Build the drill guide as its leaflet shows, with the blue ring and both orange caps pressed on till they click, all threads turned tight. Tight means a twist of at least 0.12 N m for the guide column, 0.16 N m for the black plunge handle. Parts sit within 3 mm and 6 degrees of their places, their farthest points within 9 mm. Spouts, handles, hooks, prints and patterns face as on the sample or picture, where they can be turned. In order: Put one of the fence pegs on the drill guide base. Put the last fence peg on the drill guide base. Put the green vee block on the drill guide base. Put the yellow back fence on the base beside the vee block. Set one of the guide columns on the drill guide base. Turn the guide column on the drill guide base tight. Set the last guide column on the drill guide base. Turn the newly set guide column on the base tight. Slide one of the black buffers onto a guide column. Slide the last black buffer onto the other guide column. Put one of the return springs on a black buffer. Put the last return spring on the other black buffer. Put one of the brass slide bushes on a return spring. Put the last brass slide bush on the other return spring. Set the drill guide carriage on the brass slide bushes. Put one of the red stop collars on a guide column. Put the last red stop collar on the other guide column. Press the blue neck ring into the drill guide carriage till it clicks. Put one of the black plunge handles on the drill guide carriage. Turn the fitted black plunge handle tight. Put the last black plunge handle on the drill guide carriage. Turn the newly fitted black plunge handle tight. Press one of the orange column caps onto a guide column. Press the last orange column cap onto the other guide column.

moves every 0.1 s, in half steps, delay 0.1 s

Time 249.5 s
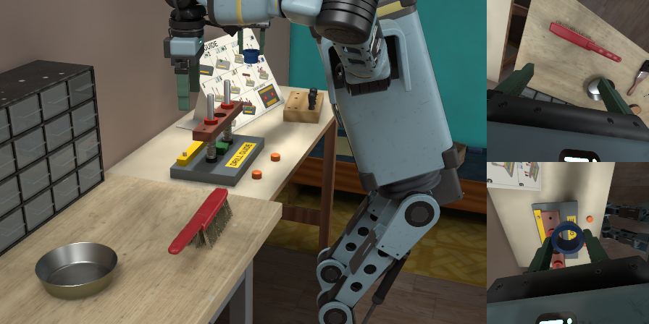C524 R508622727500600501599500488052e551581791 L477602551500600500491500400110e547552523

R436522422498484502500
R438532424500484502500
R443548430500484502500
R449564439500484500500
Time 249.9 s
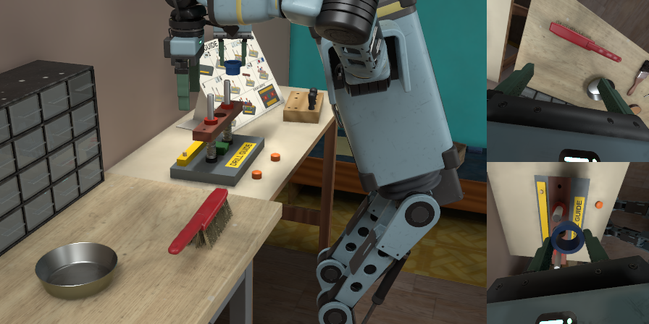C524 R494628710500600500600500500052e532579779 L477601551500600500491500400110e547552523

R459580454498484500500
R471590468498484502500e468538472
R483586482500486502500e479534483
R491568493500490502500
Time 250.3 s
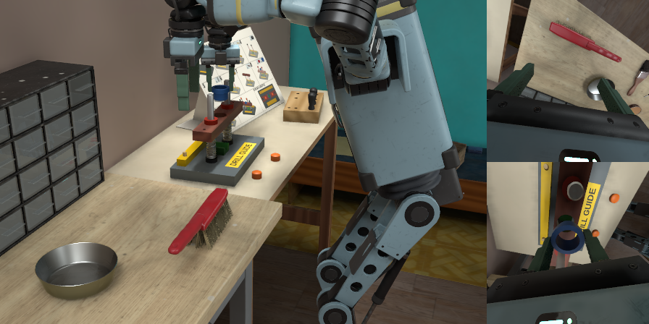C524 R486647700500600500599500513052e519587769 L477601551500600500491500400110e547552523

R498542498500494500500
hold
hold
hold
hold
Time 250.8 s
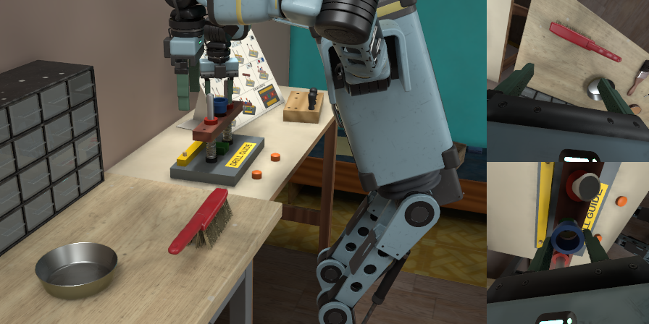C524 R486652700500600500599500516052e519590768 L477602551500600500491500400110e547552523

hold
R498508500
R498516502
R500516502
R500514502
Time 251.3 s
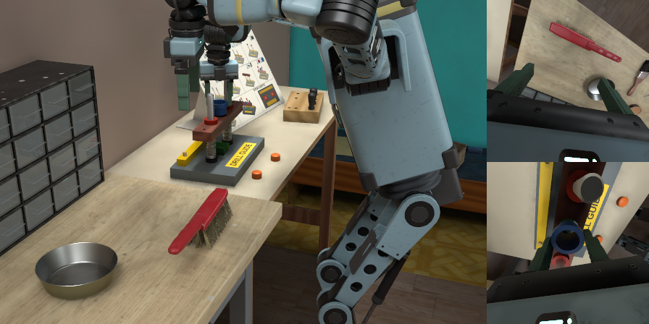C524 R486654700500600500599500516052e519591768 L477602551500600500491500400110e547552523

R500514500
R500516500
hold
R500504500
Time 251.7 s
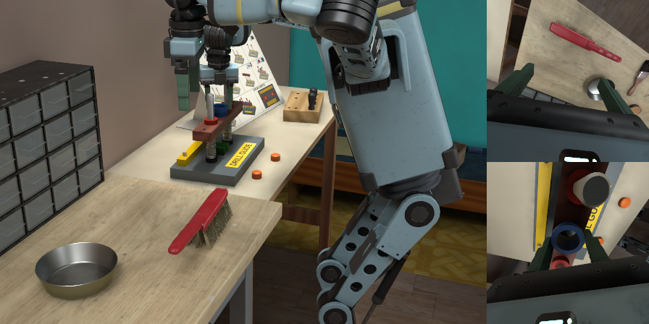C524 R486658700500600500599500516052e519592768 L477602551500600500491500400110e547552523

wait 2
R500508500
R500516500
R500518500
R500518500
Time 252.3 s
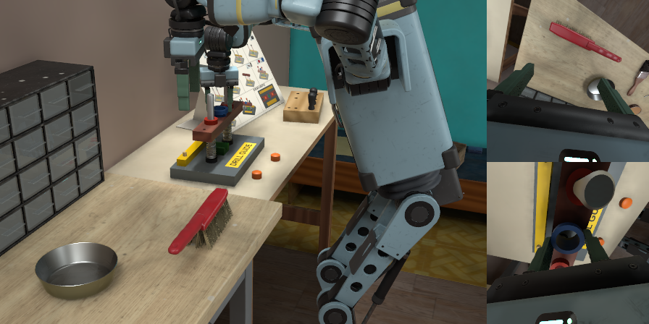C524 R486660700500600500599500516052e518594768 L477602551500600500491500400110e547552523

R500520500
R500522500
R500530500
R500536500
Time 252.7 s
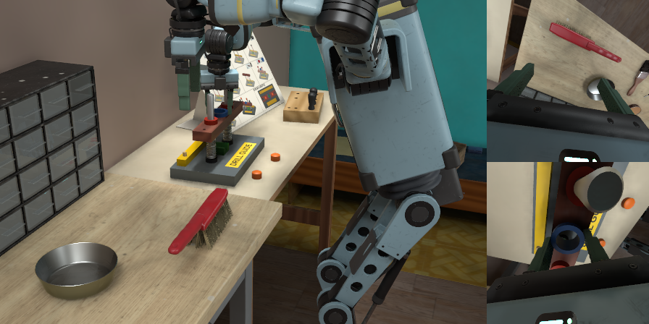C524 R486661700500600500599500516052e518595768 L477601551500600500491500400110e547552523

R500538500
R500534500
R500526500
R500516500
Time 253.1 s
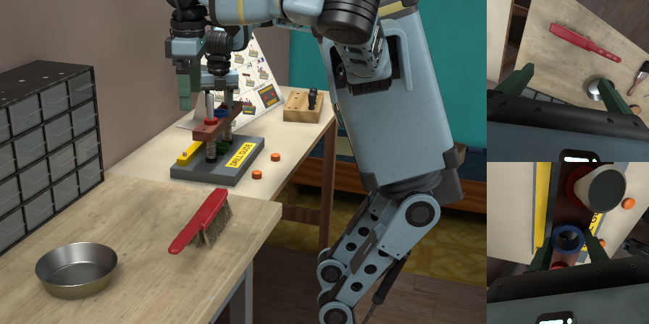C524 R486662700500600500599500516052e518595768 L477602551500600500491500400110e547552523

R500508500e500496500
R500500500
R500498500
hold
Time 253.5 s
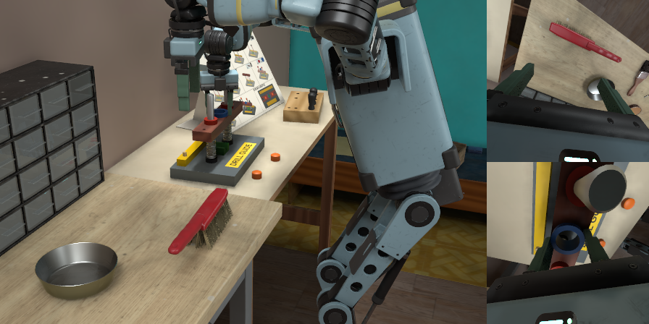C524 R486662700500600500599500516052e518594768 L477602551500600500491500400110e547552523

hold
hold
R500494500
R500492500
hold
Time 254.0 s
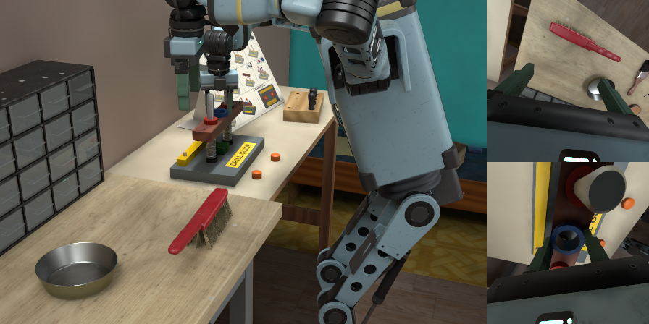C524 R486661700500600500599500516052e518594768 L477601551500600500491500400110e547552523

hold
hold
R500502500
R500506500
hold
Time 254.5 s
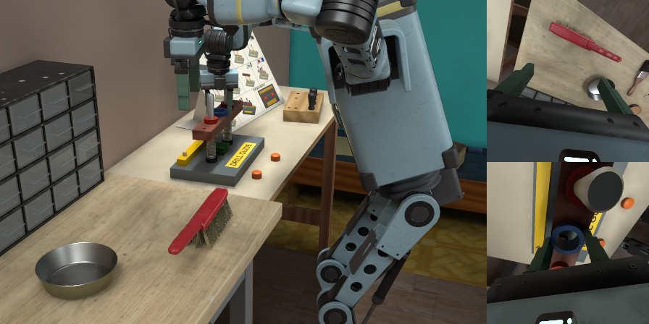C524 R486661700500600500599500516052e518594768 L477601551500600500491500400110e547552523

R500500500500500500512
hold
hold
hold
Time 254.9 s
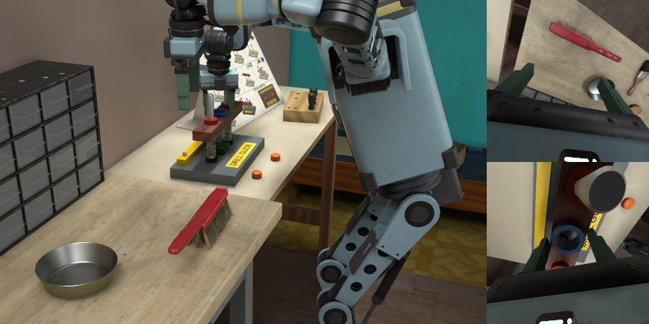C524 R486661700500600500599500516064e518594768 L477601551500600500491500400110e547552523

R500496500
R500472502
R503442506
R509418521
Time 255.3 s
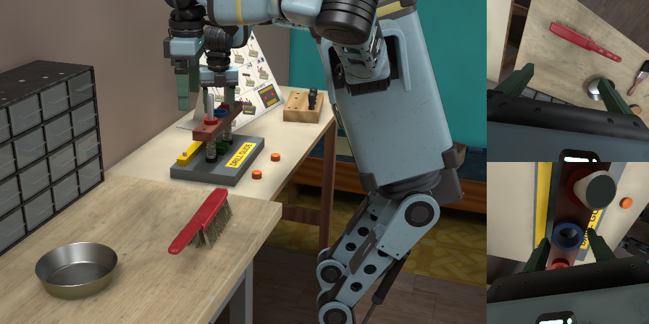C524 R486657700500600500599500516064e519593768 L477602551500600500491500400110e547552523

R518412538e535456533
R527424563e554464549
R535446584e570482561
R539470597e583498567
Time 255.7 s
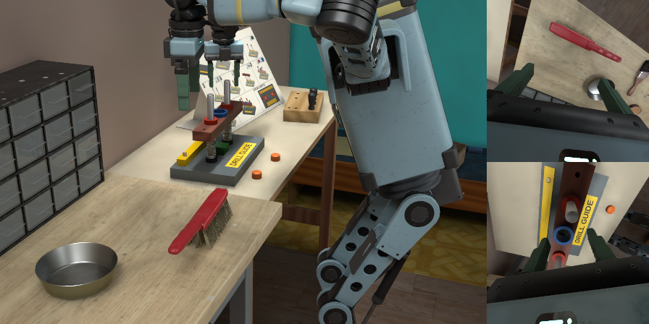C524 R491639713500600500599500516064e530584779 L477602551500600500491500400110e547552523

R541484601e590506564
R545492600
R549498598500500500496 L500500500
R556502595
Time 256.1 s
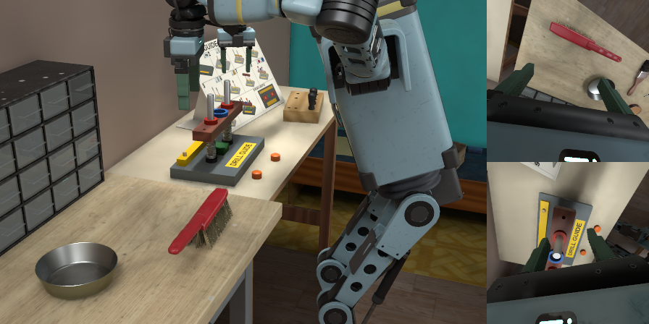C524 R501637734500600500599500516060e551587792 L477602551500600500491500400110e547552523

R562500592500500498496
R565500587
R571500587502500500496
R575500582
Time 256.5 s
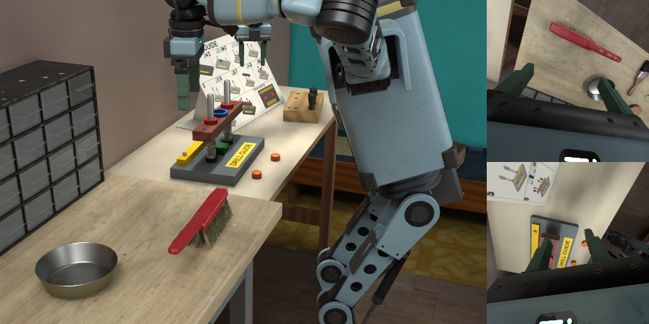C524 R513637751500600499599500516052e570591798 L477601551500600500491500400110e547552523

R578500577
R582500575e618532493
R583502573e612536481
R585504570500500500500e611540472
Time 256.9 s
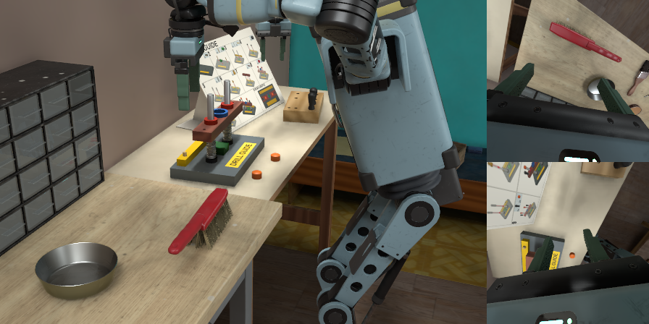C524 R532637770500600500599500516052e602600797 L477602551501600500491500400110e547552523

R587506568e612520461
R587516566e610492453
R584524564e608476448
R578538561e591482446
